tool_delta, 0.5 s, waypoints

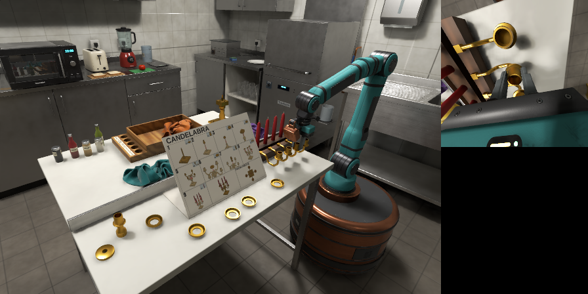R 386 580 1112, -3 100 4, 65 5 -76, 28. Base. Camera 663, 1 47 88, 100 -2 0

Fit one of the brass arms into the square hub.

R500498458500500500472
